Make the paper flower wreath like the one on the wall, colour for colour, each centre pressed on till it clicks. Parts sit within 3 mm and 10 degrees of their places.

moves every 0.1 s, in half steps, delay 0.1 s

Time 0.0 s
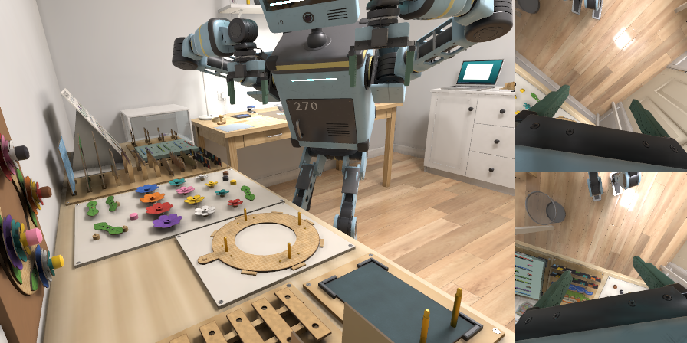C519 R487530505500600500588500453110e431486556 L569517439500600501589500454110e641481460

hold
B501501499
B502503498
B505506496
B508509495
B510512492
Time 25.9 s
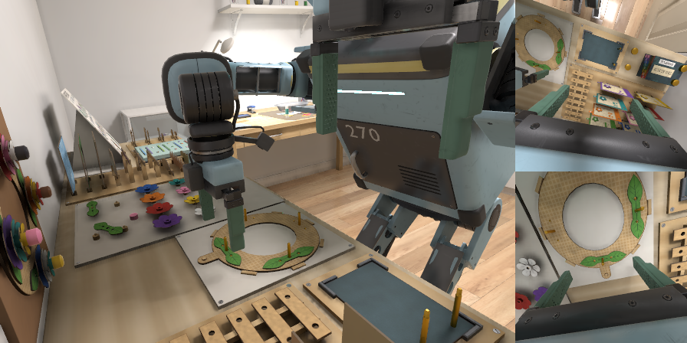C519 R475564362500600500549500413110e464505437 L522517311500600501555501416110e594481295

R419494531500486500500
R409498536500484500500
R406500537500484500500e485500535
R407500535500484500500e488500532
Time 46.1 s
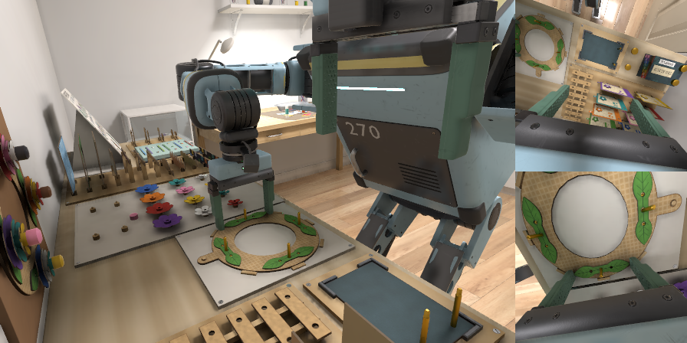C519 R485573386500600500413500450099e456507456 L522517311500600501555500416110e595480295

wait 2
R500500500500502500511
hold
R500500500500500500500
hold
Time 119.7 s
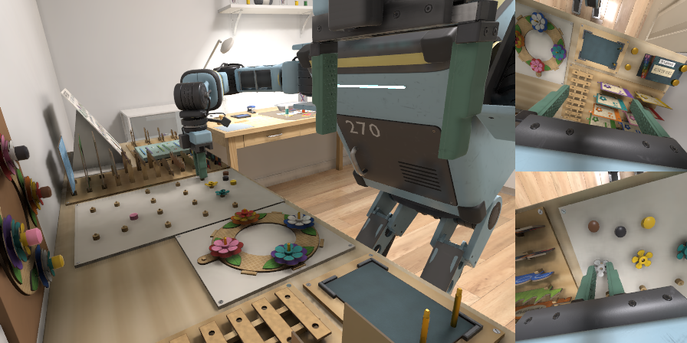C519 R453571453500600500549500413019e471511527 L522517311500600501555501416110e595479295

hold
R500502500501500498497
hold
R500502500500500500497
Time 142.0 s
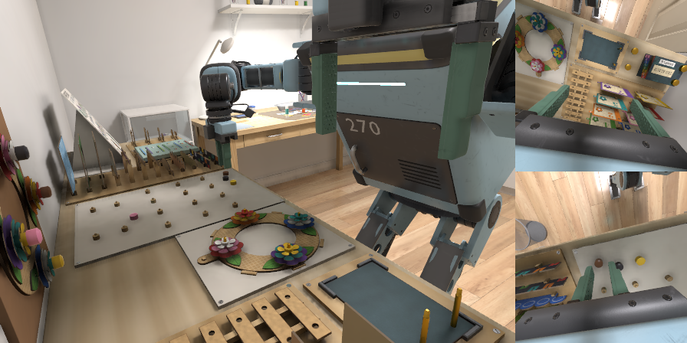C519 R469567459500600500548500413027e478509535 L522517311500600501555501416110e595479294

hold
R498500499
hold
R500500500
R503508499
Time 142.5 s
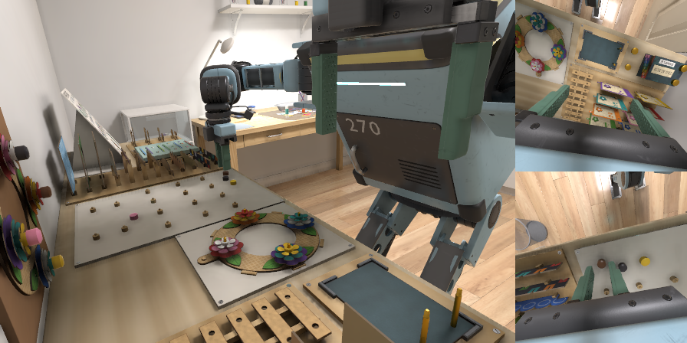C519 R468568460500600501549500413027e478510535 L522517311500600501555501416110e595479294

R503516499
R503520499
R503520499
R500514500
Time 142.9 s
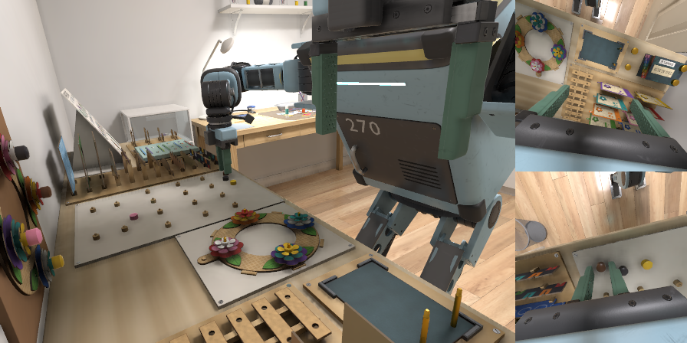C519 R469572460500600501548500413027e478510535 L522517311500600501555500416110e595479294

R500508500
R500504500
hold
hold
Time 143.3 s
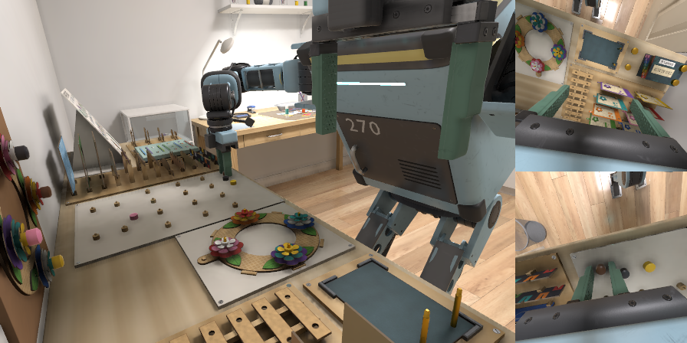C519 R469573460500600501548501413027e478511535 L522517311500600501555500416110e595479294

R500500500498500499473
hold
hold
hold
hold
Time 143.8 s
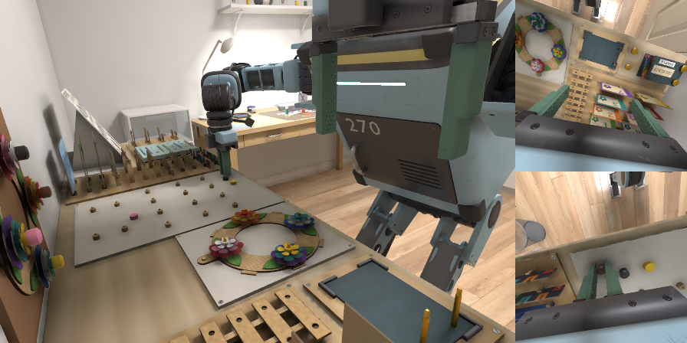C519 R469573460500600500549500413016e478511535 L522517311500600501555501416110e595479294

hold
R500464500
R501434498
R504444480
R509472459502500501500
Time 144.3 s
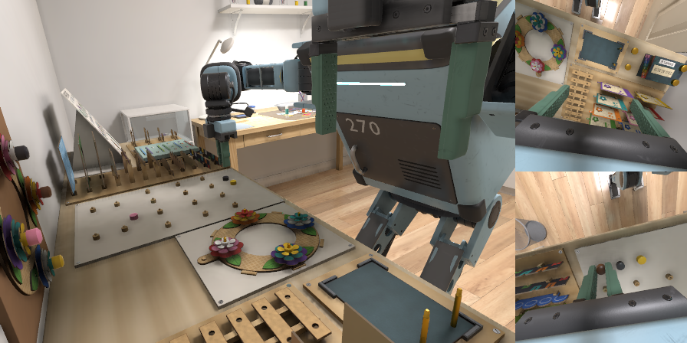C519 R469565459500600500548500412016e479509536 L522517311500600501555500416110e595479294

R514488429e440486431
R521494408
R524498398
R525500395
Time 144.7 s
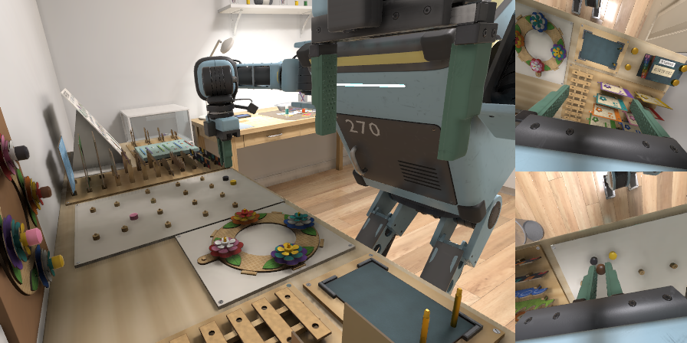C519 R472562443500600501548501412016e468507522 L522517311500600501555500416110e595479295

R525500395
R525500395
R525500395e473496382
R525500395e482492385
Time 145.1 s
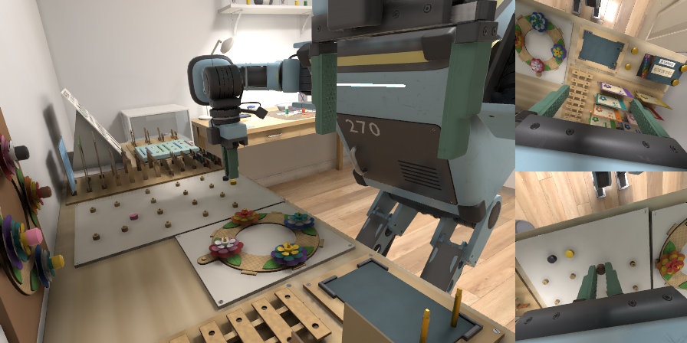C519 R477562420500600501548501412016e457506497 L522517311500600501555500416110e595479295

R525500397e492496386
R525502397e499500391
R522504404e507498399
R518504418
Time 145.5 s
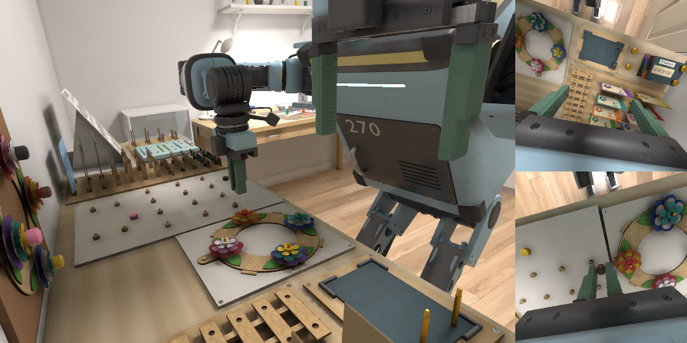C519 R483563398500600501548501413016e454505471 L522517311500600501555500416110e595479295

R514508442
R509510465
R503504484
hold
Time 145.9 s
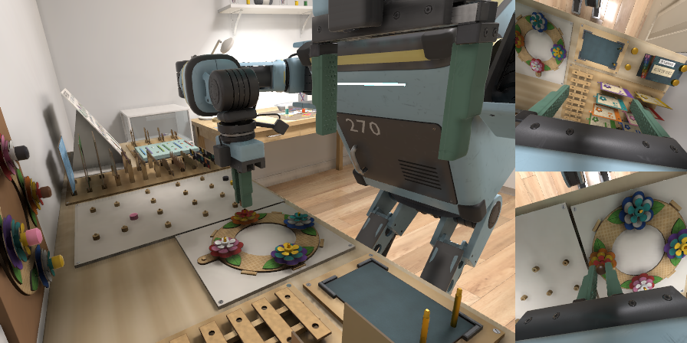C519 R485564387500600500548500412016e456506458 L522517311500600501555500416110e595479294

hold
R500502500
R501506498
R501512498
R500514500
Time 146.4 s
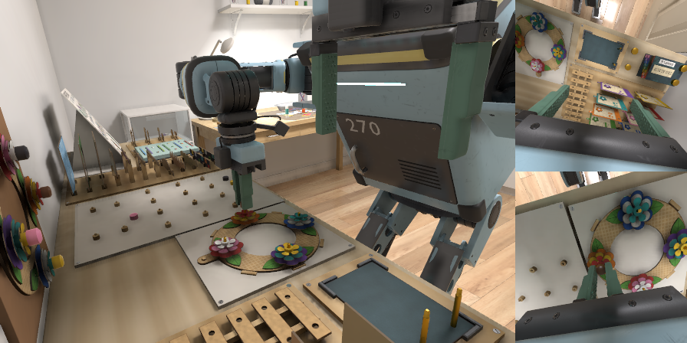C519 R485565386500600500548500413016e457506457 L522517311500600501555500416110e595479294

R500516500
R500516500
R500522500
R500516500
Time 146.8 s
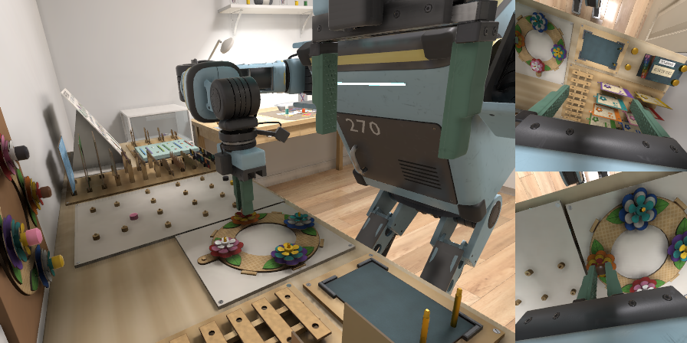C519 R485568386500600500548500413016e457508457 L522517311500600501555500416110e595479295

R500516500
hold
hold
R500506500
R500496500
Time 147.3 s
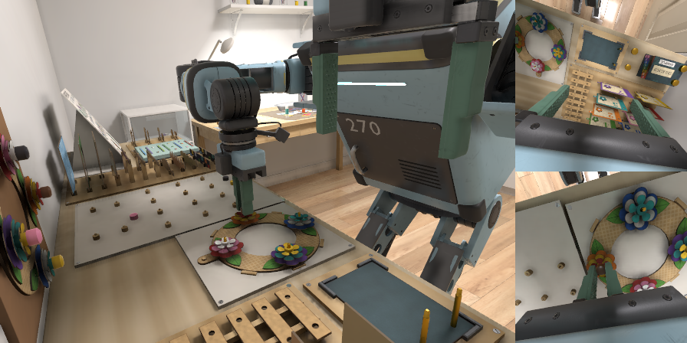C519 R485568386500600500548500413016e457508457 L522517312500600501555500416110e595479294

R500494500
R500494500
hold
hold
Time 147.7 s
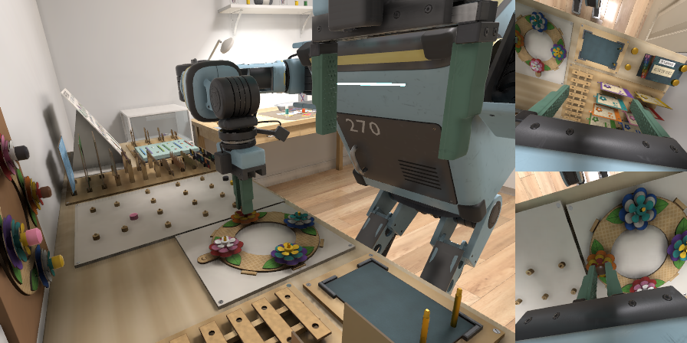C519 R485567386500600500548500413016e457508457 L522517311500600501555501416110e595479294

hold
R500502500
R500504500500500500511
R500504500
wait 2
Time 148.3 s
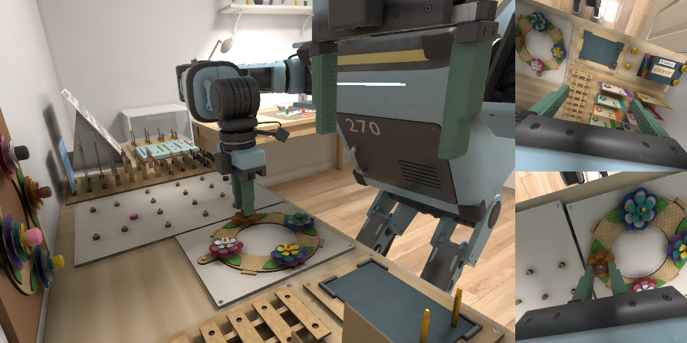C519 R485567386500600500548500413027e457508457 L522517311500600501555501416110e595479295

R500498500
R500482500
R499466504
R496472518
R490490539
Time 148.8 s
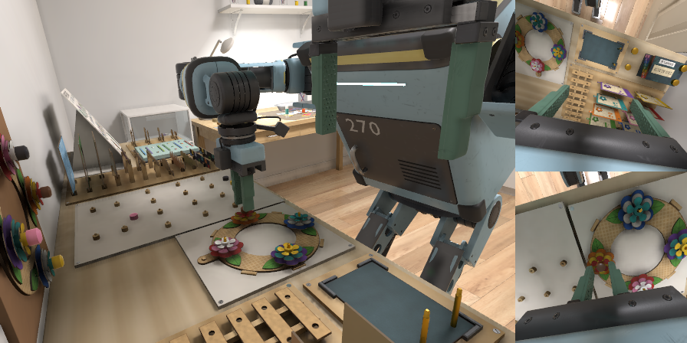C519 R485564386500600500548500412027e457506457 L522517311500600501555501416110e595479294

R481500565
R477502585e488498591
R476500595e493496601
R475500597e501498609
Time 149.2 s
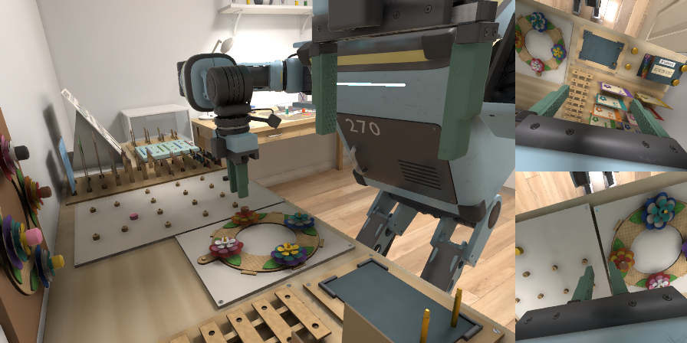C519 R482563399500600500548500413027e454506470 L522517311500600501555501416110e595479294

R473498596
R475502597
R477504598
R474498595
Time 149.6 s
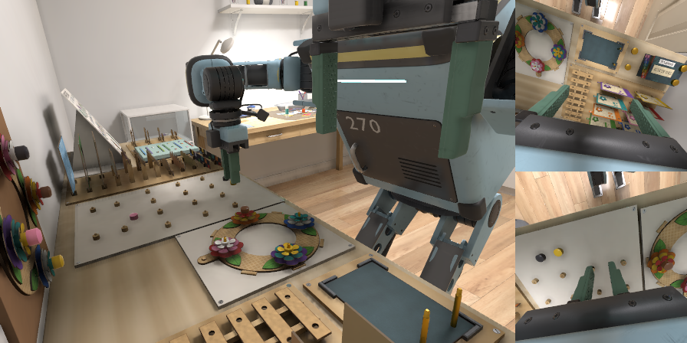C519 R477563420500600500548500413027e456506494 L522517311500600501555500416110e595478294

R475502593
R478506589
R481516574
R485524554500500500500
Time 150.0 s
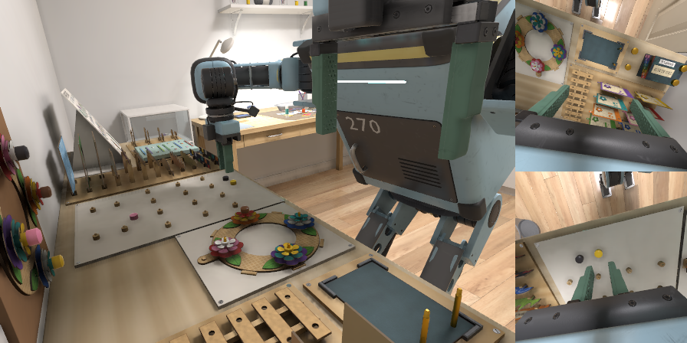C519 R472563441500600500548500413027e465507517 L522517311500600501555501416110e595478294

R491524535
R495518522
R497510510
hold
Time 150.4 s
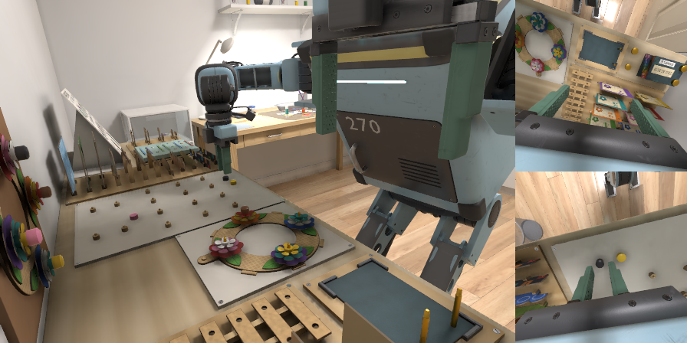C519 R470568449500600500549500413027e470509526 L522517311500600501555501416110e595478294

hold
hold
R500508500
R500516500
R503522499
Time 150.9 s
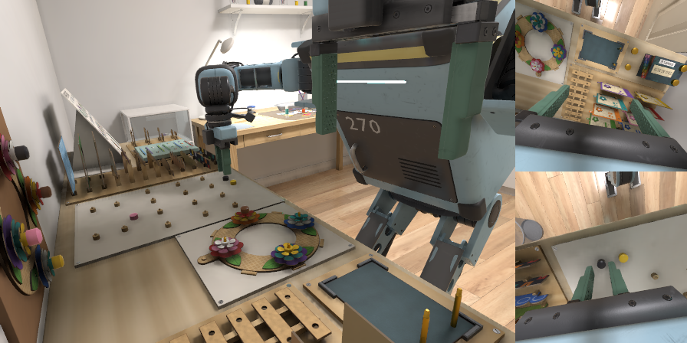C519 R469569450500600500548500413027e470510526 L522517311500600501555501416110e595478294

R501520498
R500514500
R500508500
R500504500
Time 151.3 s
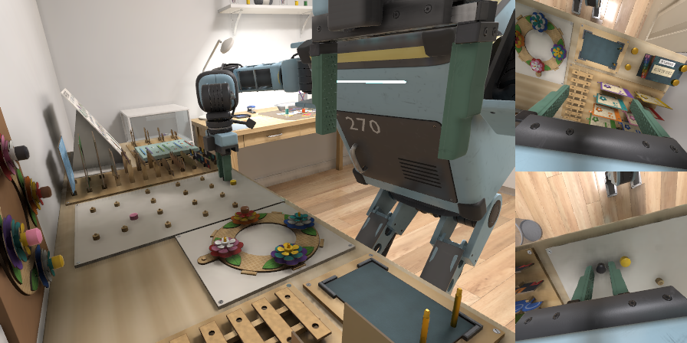C519 R469573450500600500548500413027e470511526 L522517311500600501555500416110e595478294

hold
hold
R500500500500500500473
hold
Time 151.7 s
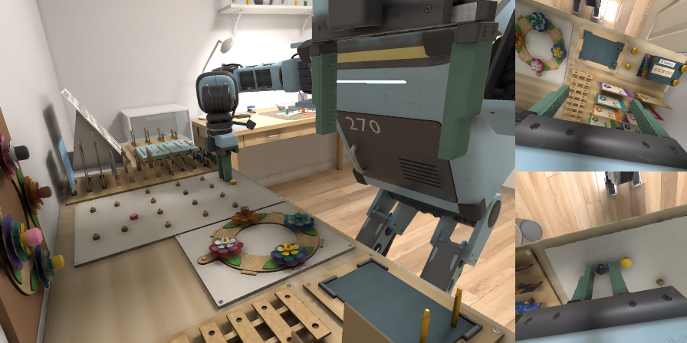C519 R469573450500600500548500413027e470511526 L522517311500600501555500416110e595478294

hold
hold
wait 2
R500464500
R501432496
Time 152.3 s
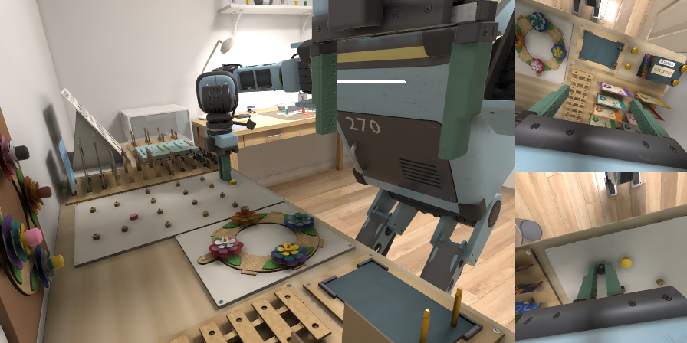C519 R469573450500600500548500413016e470511526 L522517311500600501555500416110e595478294

R502442480
R505472458
R507490427
R508496402e447492397
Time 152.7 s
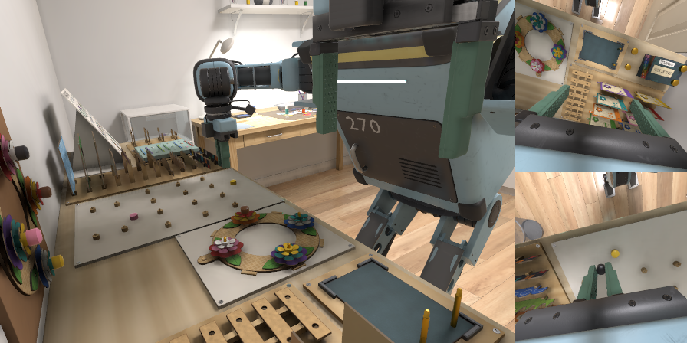C519 R470563445500600500548500412016e467508521 L522517312500600501555500416110e595478294

R511498392e451490384
R512498390
R512500390
R511500388
